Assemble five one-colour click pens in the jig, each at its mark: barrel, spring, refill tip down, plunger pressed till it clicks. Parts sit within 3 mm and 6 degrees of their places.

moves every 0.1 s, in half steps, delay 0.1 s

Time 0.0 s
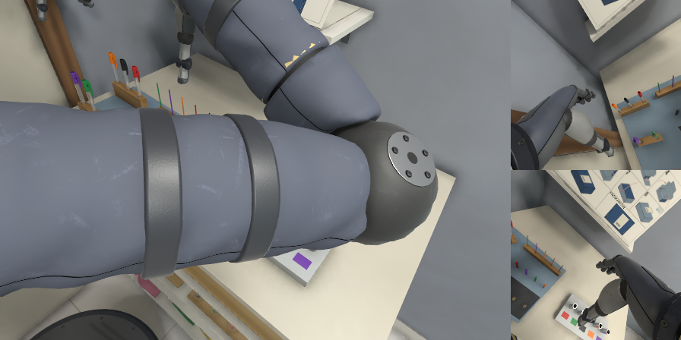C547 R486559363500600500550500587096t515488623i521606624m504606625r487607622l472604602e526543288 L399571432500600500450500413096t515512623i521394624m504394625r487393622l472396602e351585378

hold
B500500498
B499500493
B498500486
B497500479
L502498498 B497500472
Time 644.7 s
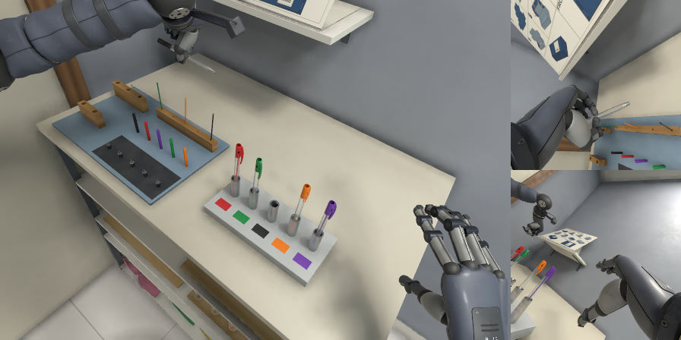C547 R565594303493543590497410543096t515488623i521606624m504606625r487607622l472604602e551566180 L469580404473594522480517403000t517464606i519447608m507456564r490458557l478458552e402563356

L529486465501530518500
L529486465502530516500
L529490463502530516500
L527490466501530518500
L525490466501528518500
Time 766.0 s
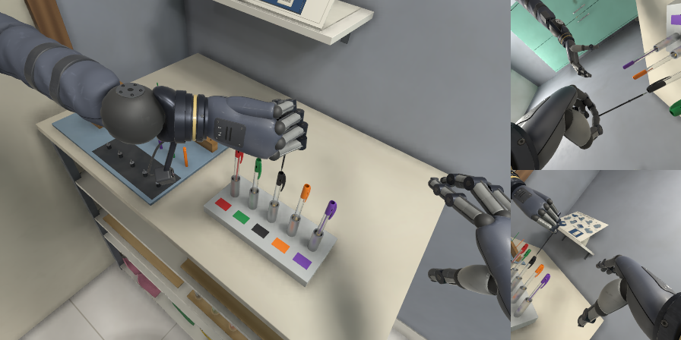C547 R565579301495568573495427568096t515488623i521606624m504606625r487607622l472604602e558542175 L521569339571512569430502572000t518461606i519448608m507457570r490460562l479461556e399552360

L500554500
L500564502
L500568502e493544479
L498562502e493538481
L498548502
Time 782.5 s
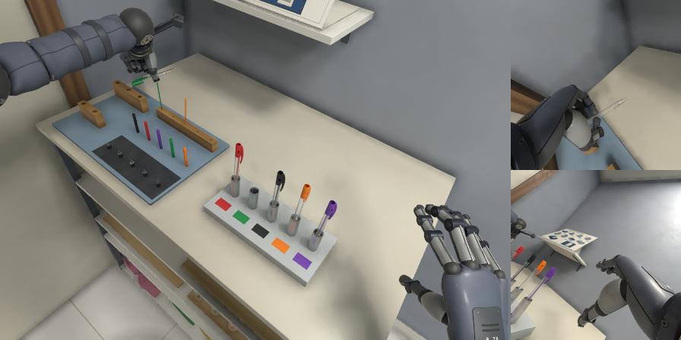C547 R565593303493543590497410542096t515488623i521606624m504606625r487607622l472604602e551566180 L437618444514598510558500419000t518465606i519446608m506456565r490458557l478458552e397570352

L495512497512498486500
L495508497515500482500
L493500497520500473500
L491492493529500461500
L482480488539500448500
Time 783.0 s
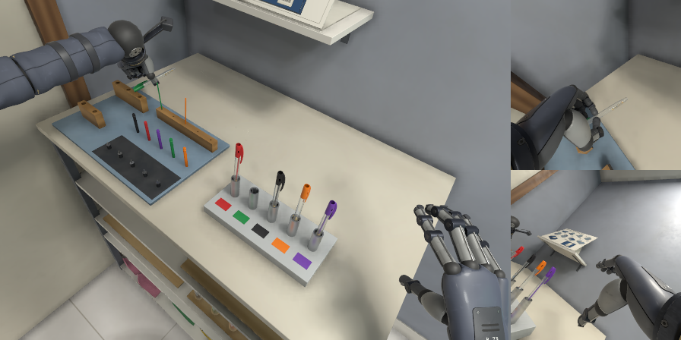C547 R565593303493543590497410542096t515488623i521606624m504606625r487607622l472604602e551566180 L437620444532592524559501419000t518465606i519446608m506456565r490458557l478458552e385577345

L480474485547500436500
L475472481551500432500
L474478477553500432500
R500500500 L472484478553500434500
L470494476549500436500
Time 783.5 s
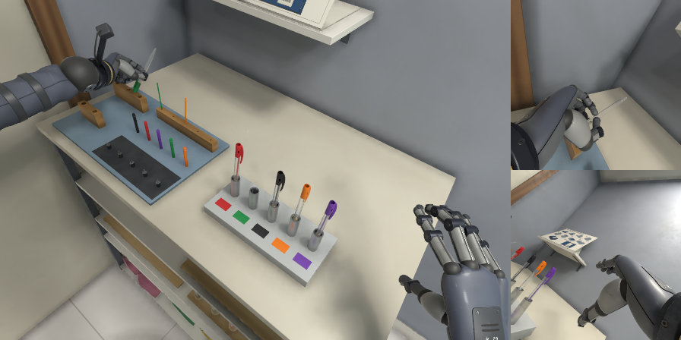C547 R565593303493543590497409542096t515488623i521606624m504606625r487607622l472604602e551566180 L433612441570548553559501420000t518465606i519446608m506456565r490458557l478458552e372589328

L472504478539500448500
L481510483529500461500
L493506491517498479500
hold
hold
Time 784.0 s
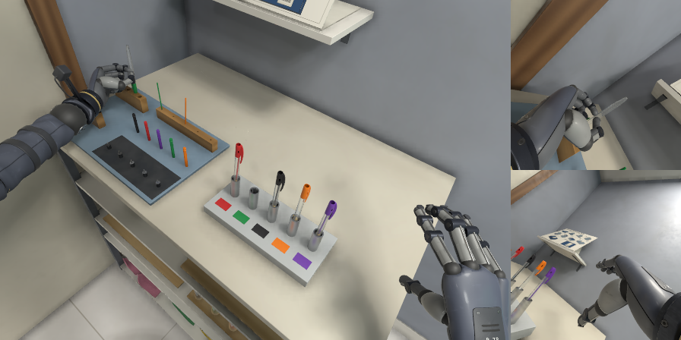C547 R565593303493543590497410542096t515488623i521606624m504606625r487607622l472604602e551566180 L427610437580499560560502420000t518465606i519446608m506456565r490458557l478458552e389602311

L500500500500500498500
hold
hold
L500500500
L498500498502500500500
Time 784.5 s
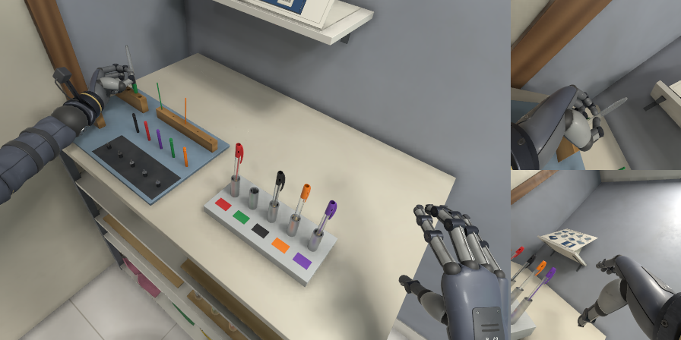C547 R565593303493543590497410542096t515488623i521606624m504606625r487607622l472604602e551566180 L427610437580498560560502420000t518465606i519446608m506456565r490458557l478458552e390602311

hold
L500500498502500498500
L500500498504500497500
hold
L500500500502500500500
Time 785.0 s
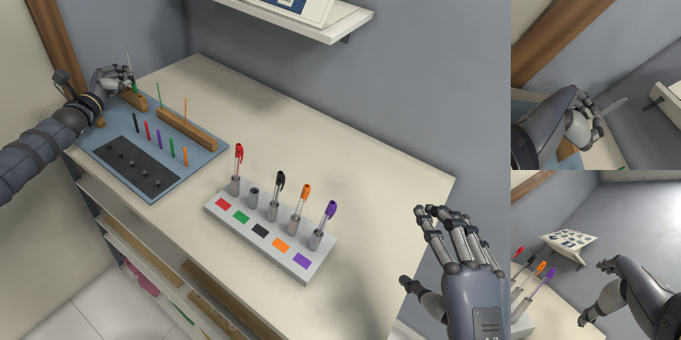C547 R565593303493543590497410542096t515488623i521606624m504606625r487607622l472604602e551566180 L427610436580496560560503420000t518465606i519446608m506456565r490458557l478458552e391602311

L500498500502500498500
L500496498
L500494500502500500500
L500492500
L500488500
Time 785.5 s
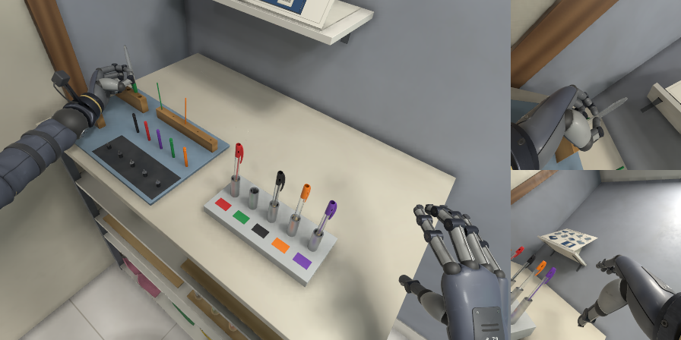C547 R565593303493543590497410542096t515488623i521606624m504606625r487607622l472604602e551566180 L427609436580494560560503420000t518465606i519446608m506456565r490458557l478458552e392602311

L500486500
L500488500
L500492500
hold
hold
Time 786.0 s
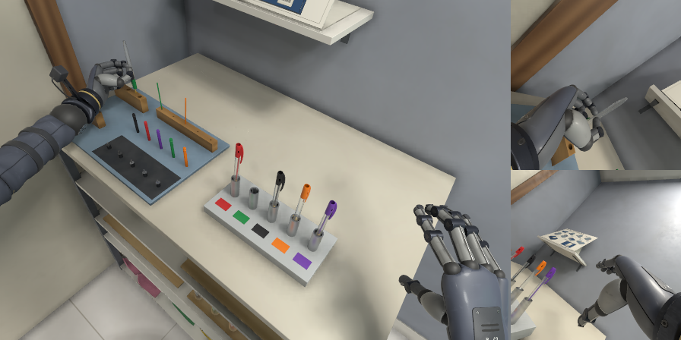C547 R565593303493543590497410542096t515488623i521606624m504606625r487607622l472604602e551566180 L427606436580494560560504420000t518465606i519446608m506456565r490458557l478458552e391602311

hold
hold
hold
hold
L500496500
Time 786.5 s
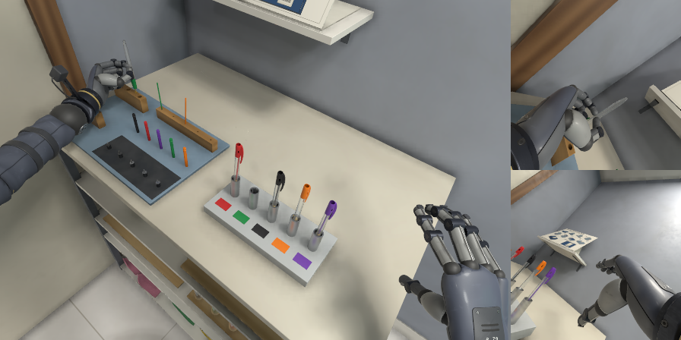C547 R565593303493543590497410542096t515488623i521606624m504606625r487607622l472604602e551566180 L427606436580494560560504420000t518465606i519446608m506456565r490458557l478458552e391602311

L498492500
L498490498
L500488498
L500486500
L500484502
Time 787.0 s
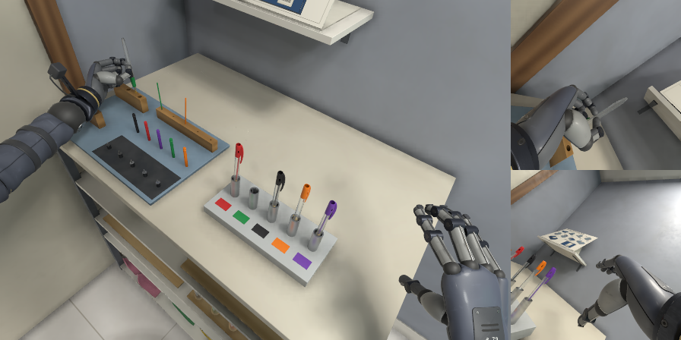C547 R565593303493543590497410542096t515488623i521606624m504606625r487607622l472604602e551566180 L427604436580494560560504420000t518465606i519446608m506456565r490458557l478458552e390602310

L500482500
L500478500
L500474500
L500472500
L500480500
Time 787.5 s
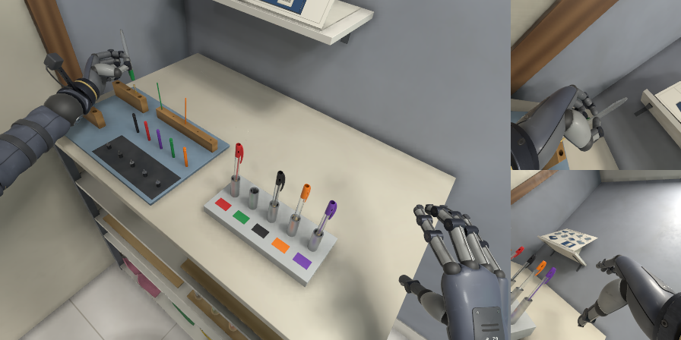C547 R565593303493543590497410542096t515488623i521606624m504606625r487607622l472604602e551566180 L427599436580494560560504420000t518465606i519446608m506456565r490458557l478458552e387602311

hold
hold
hold
L500498502497500505500
L503496504493500509500
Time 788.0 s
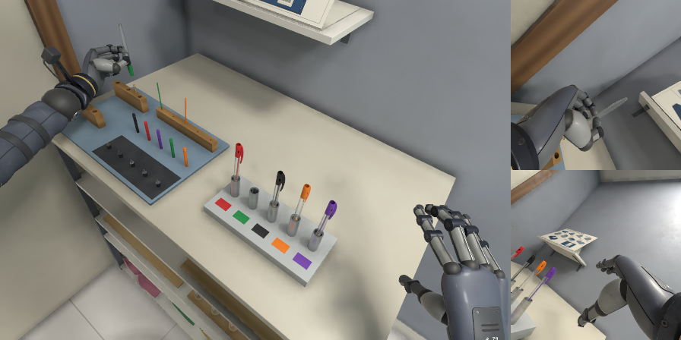C547 R565593303493543590497410542096t515488623i521606624m504606625r487607622l472604602e551566180 L427596436580495560560504420000t518465606i519446608m506456565r490458557l478458552e386601311

L507490505488500516500
L509488507483500523500
L511486506480500527500e422456544
L513486506476500530500e421444554
L515486506476500530500e436438560
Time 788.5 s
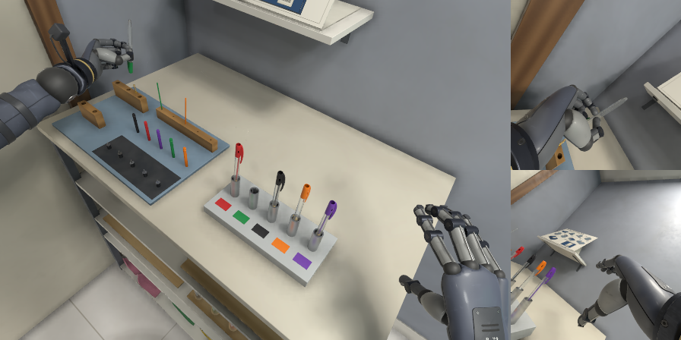C547 R565593303493543590497409542096t515488623i521606624m504606625r487607622l472604602e551566180 L430594438578521559560503420000t518465606i519446608m506456565r490458557l478458552e369593320

L519486505476500530500
L519488503476500532500
L518488501476500532500
L516490500476500532500t500496499i501504498
L516490500474502530500
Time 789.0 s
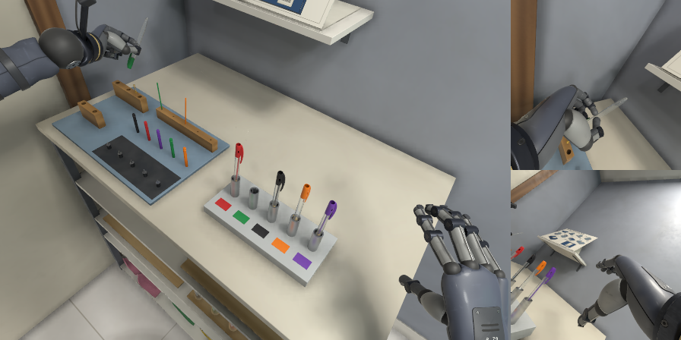C547 R565593303493543590497410542096t515488623i521606624m504606625r487607622l472604602e551566180 L434593438567554551559503419000t518465606i519446608m506456565r490458557l478458552e363579334

L516492498474502530500
L518492495476500532500t501496498i501504498
L519492495476500532500
L523492493476500530500e542474540
L523492493476500530500
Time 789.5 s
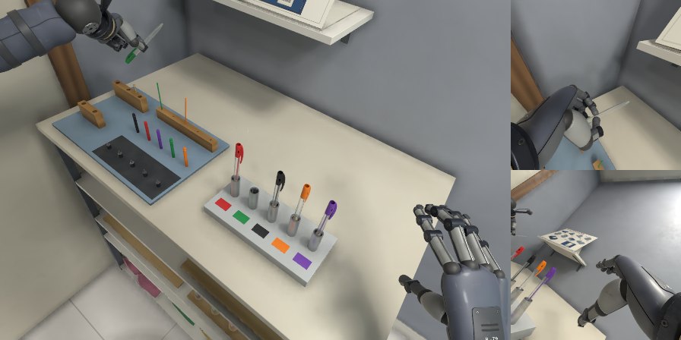C547 R565593303493543590497410542096t515488623i521606624m504606625r487607622l472604602e551566180 L438592437550578537558502419000t518464606i520447608m506456565r490458557l478458552e369573343

L523494491476500532500
R500500500 L525494490476500532500
L527494490476500530500
L529492488476500530500
L528492484478502530500
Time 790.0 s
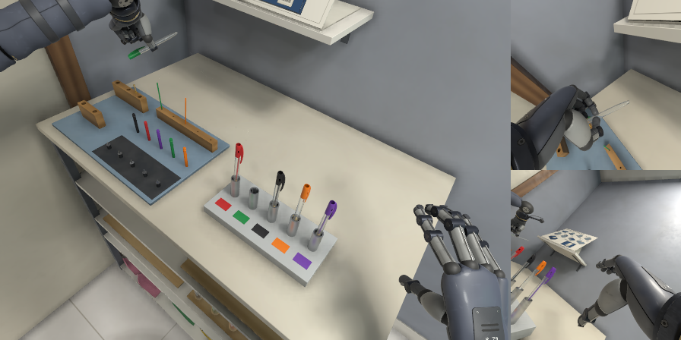C547 R565593303493543590497410542096t515488623i521606624m504606625r487607622l472604602e551566180 L443591433525595518558500419000t518464606i520447608m506456565r490458557l478458552e384567352

L526490482486508528500
L523492480492516525500
L523492478497524521500
L523490476501528518500
L524488472503530518500
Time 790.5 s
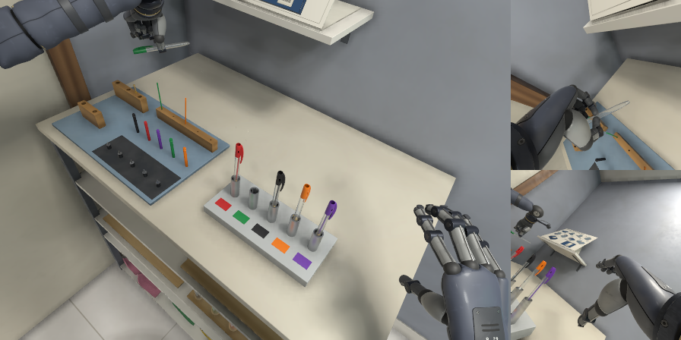C547 R565593303493543590497410542096t515488623i521606624m504606625r487607622l472604602e551566180 L449589428503600507546505411000t518464606i520447608m506456565r490458557l478458552e395562356

L528486468503530518500
L529486465503530518500
L529486465503530518500
L529486465501530518500e497490505
L527486466501530518500
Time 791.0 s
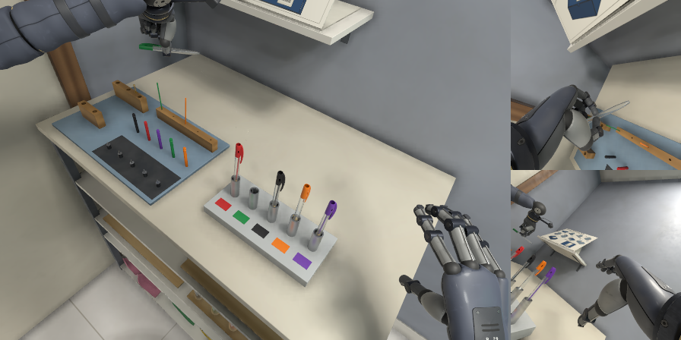C547 R565593303493543590497410542096t515488623i521606624m504606625r487607622l472604602e551566180 L456585419489599511518513403000t518464606i520447608m506456565r490458557l478458552e395562356

L528486468503530518500
L529488465502530516500
L529486465500530516500
L527486466501530518500
L527488466503530518500
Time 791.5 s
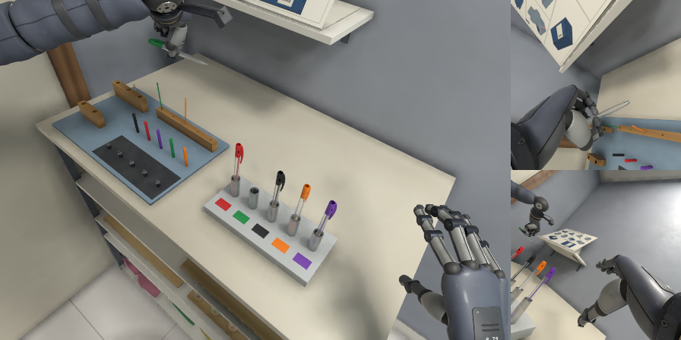C547 R565593303493543590497410542096t515488623i521606624m504606625r487607622l472604602e551566180 L463581410477596518488516402000t517464606i520447608m506456565r490458557l478458552e395560357

L527488466503530518500
L527486466501530518500
L527486466500528516500
L527488466502528516500
L525488466503530518500
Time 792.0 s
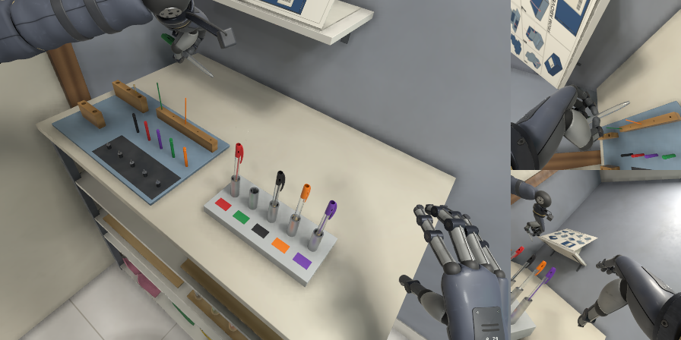C547 R565593303493543590497410542096t515488623i521606624m504606625r487607622l472604602e551566180 L470578401467590528460513410000t517464606i520447608m506456565r490458557l478458552e398558358

L525488466503530518500
L526490468503528518500e511486506
L526492468500528516500e511484506
L526492468500528516500
L523494466502530516500
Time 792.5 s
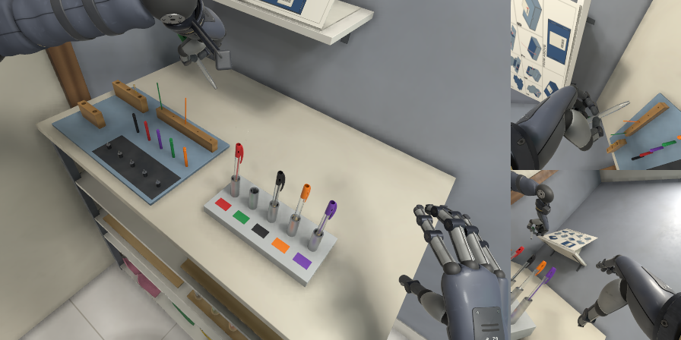C547 R565593303493543590497410542096t515488623i521606624m504606625r487607622l472604602e551566180 L477575393462584539435506424000t517464606i520447608m506456565r490458557l478458552e401555360

L522494469504528516500
L522496469506526513500
L522496469511526508500
L520496469515524504500
L520498469516524500500
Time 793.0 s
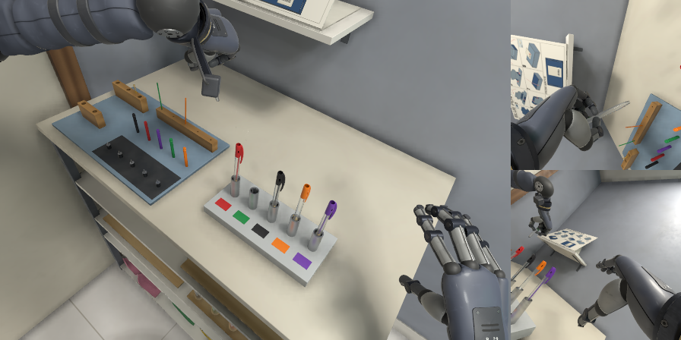C547 R565593303493543590497410542096t515488623i521606624m504606625r487607622l472604602e551566180 L484573384466575557416503445000t517464606i520447608m506456565r490458557l478458552e403554360

L520500469516524500500
L518500469516524500500t502496499
L518500471516524502500
L518500471516524502500
L518500471516524500500
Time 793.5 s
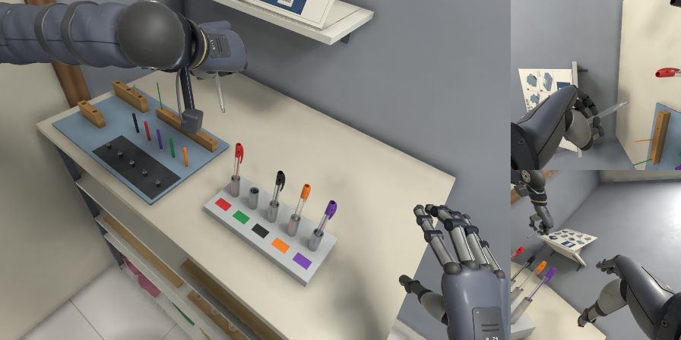C547 R565593303493543590497410542096t515488623i521606624m504606625r487607622l472604602e551566180 L489573377479566572407509464000t518464607i520447608m506456565r490458557l478458552e402555360

L518502471516524500500
L516504471516522500500e494498501
L516504473516522502500
L516502473516524502500
L516502473516524500500
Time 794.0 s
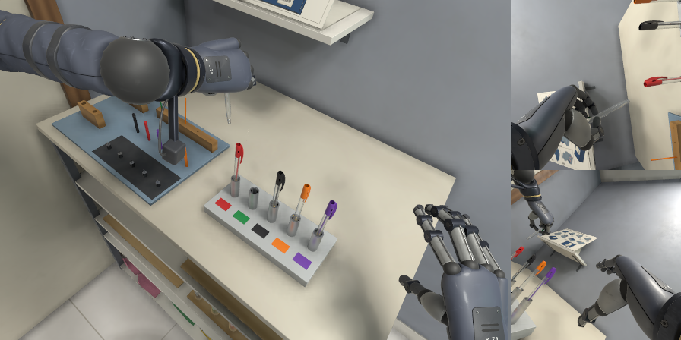C547 R565593303493543590497410542096t515488623i521606624m504606625r487607622l472604602e551566180 L495573369497552585401513489000t519465607i520447608m506456565r490458557l478458552e400555359

L516504473516524500500
L517504475516522500500
L517504475516522502500
L516504473516524502500
L516504473516524500500
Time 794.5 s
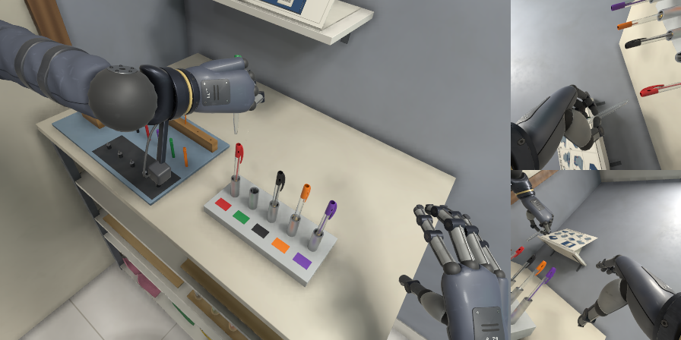C547 R565593303493543590497410542096t515488623i521606624m504606625r487607622l472604602e551566180 L499573363514540591401512510000t519464607i520447608m506456565r490458557l478458552e398556359

L515504476516522500500
L515504478516522500500
L517504477516522502500
L517502477516522502500e494492503
L515502478514522500500e494490503
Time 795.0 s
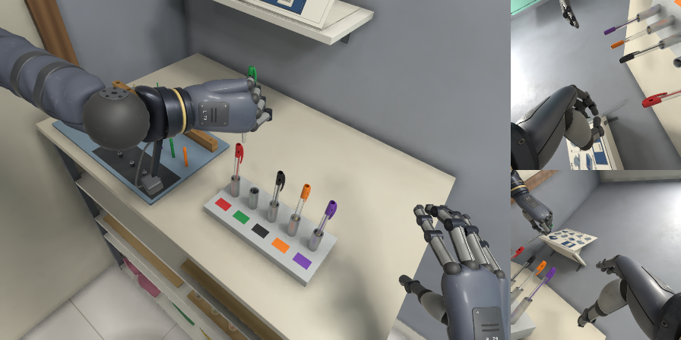C547 R565593303493543590497410542096t515488623i521606624m504606625r487607622l472604602e551566180 L505574356533526591406509532000t519464607i520447608m506456565r490458557l478458552e396557359

L508502487508514501500
hold
hold
hold
L505502491506508499500
L510504484512518500500
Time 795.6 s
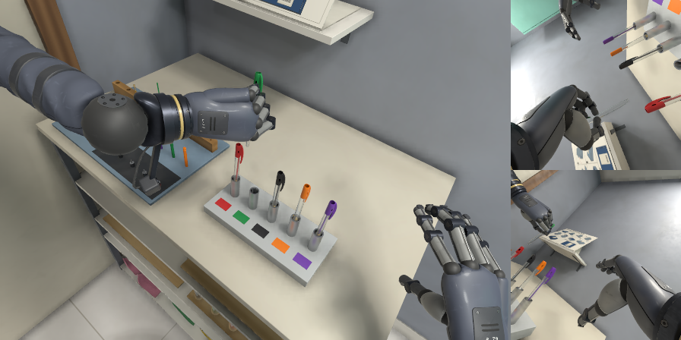C547 R565593303493543590497410542096t515488623i521606624m504606625r487607622l472604602e551566180 L506574354540522589408506540000t519464607i520447608m506456565r490458557l478458552e395555359

L510508484516522502500
L508514489516520500500
L510542484512516500500
L513570482510510501500
L510586486508504501500e511548478
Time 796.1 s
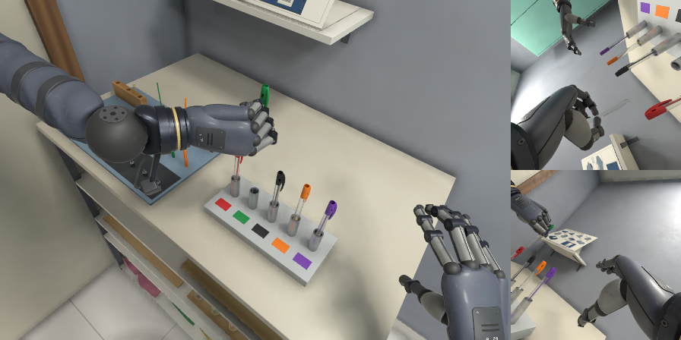C547 R565593303493543590497410542096t515488623i521606624m504606625r487607622l472604602e551566180 L510580349555510583417500555000t519465607i520447608m506456565r490458557l478458552e394560357

L505588493506500501500e509546476
L502570498504500499500e505536481
L500544500504500499500
L498520500
hold
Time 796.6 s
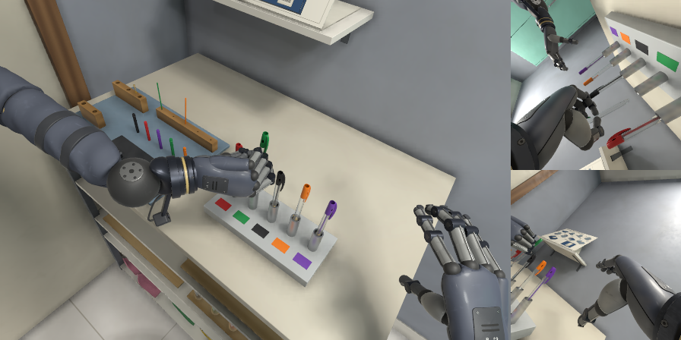C547 R565593303493543590497410542096t515488623i521606624m504606625r487607622l472604602e551566180 L511597348555506583417497556000t519465607i520447608m506456565r490458557l478458552e395568353

L500500500
hold
L500500500
L498502500497500496500
L498508500497500490500
L498518500496500488500
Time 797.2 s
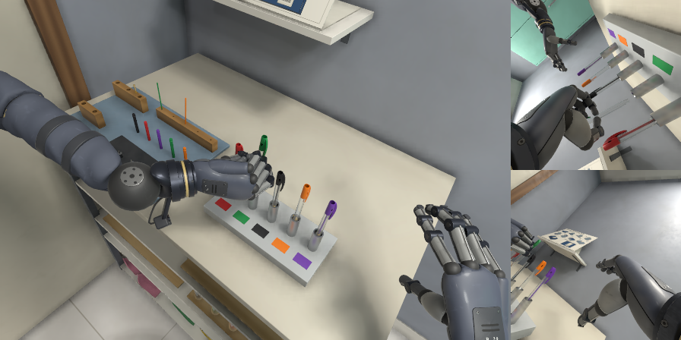C547 R565593303493543590497410542096t515488623i521606624m504606625r487607622l472604602e551566180 L511598348555506583417499556000t519465607i520447608m506456565r490458557l478458552e395569353

L498526500494500489500
L500534500
L500540500
L500536498
L498528498502500498500
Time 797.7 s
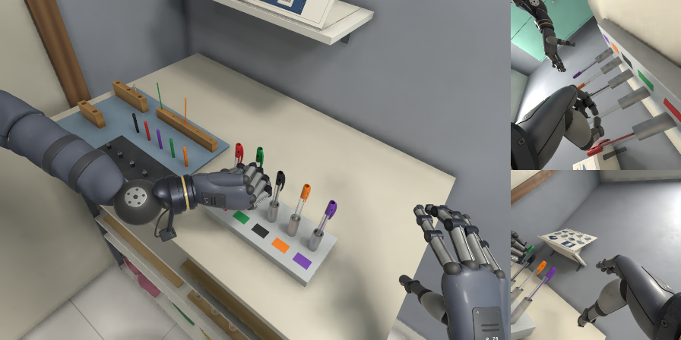C547 R565593303493543590497410542096t515488623i521606624m504606625r487607622l472604602e551566180 L511607348556505583417506555000t519465607i520447608m506456565r490458557l478458552e394574349

L498522498
L498516498t500497498i500503498
L500508500t500499499i500501499
L500502500t500501500i500499500
Lt500502500i500498500
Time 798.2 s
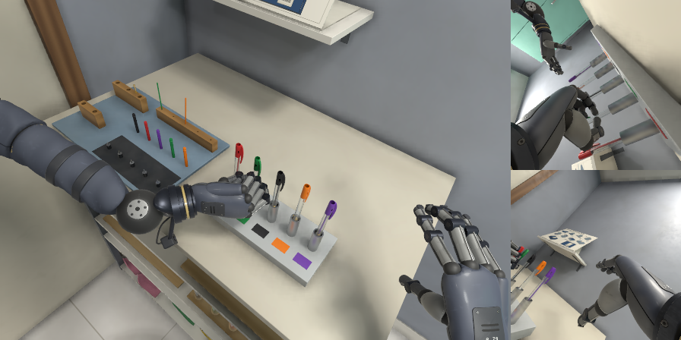C547 R565593303493543590497410542096t515488623i521606624m504606625r487607622l472604602e551566180 L511611348556504583417506556000t518465607i519446608m506456565r490458557l478458552e394577347

Lt500503500i500497500
Lt500505501i500496500
Lt500503500i499493500m500501504r500501504l500501502
Lt499501500m500500506l501503503
Lt499499499m500500506l501502504
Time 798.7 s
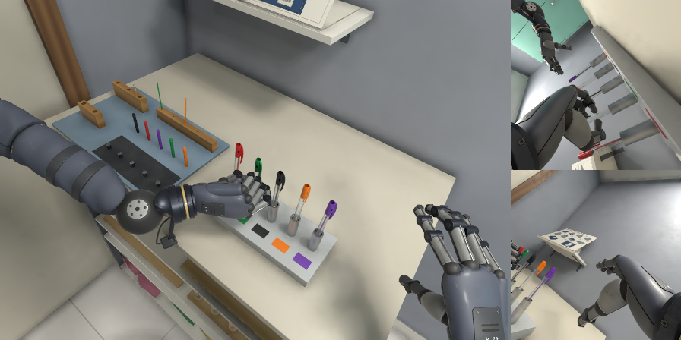C547 R565593303493543590497410542096t515488623i521606624m504606625r487607622l472604602e551566180 L511611348556504583417506556007t518470607i519439608m506457568r490459560l478460554e394577347

Lm500500505r500500502l501501503
Lr500500502
Lm500500502r500500502l500500502
Lr500500502
Lm500500501r500500502l500500502
Lr500500502
L498500498
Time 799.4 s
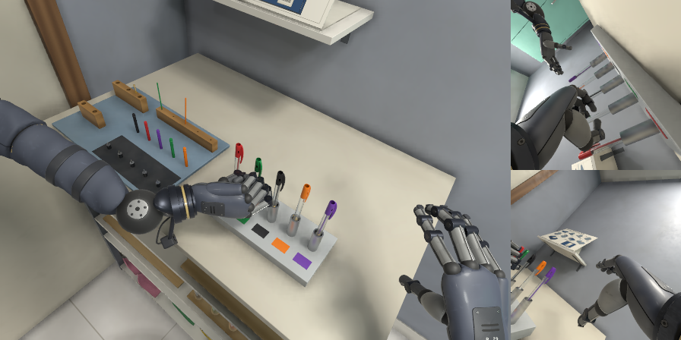C547 R565593303493543590497410542096t515488623i521606624m504606625r487607622l472604602e551566180 L511611348556504583417506556006t518469606i518437608m506457574r490459565l478461559e394577347

L493500491
L487500480e494500499
L477494465e487502496
L471482456e481502497
L477452469e481490507
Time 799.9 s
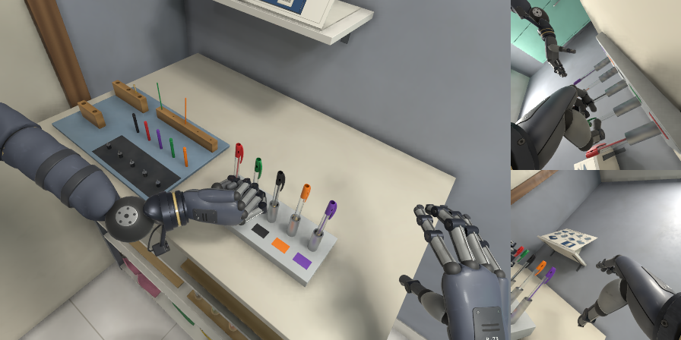C547 R565593303493543590497410542096t515488623i521606624m504606625r487607622l472604602e551566180 L507610342556504583417506556006t518469606i518437608m506457574r490459565l478461559e393577346

L490424489e487474518
L500416500e493468521
L500426500e497472519
L500446498e498480514
L500464500502500498500e499488510
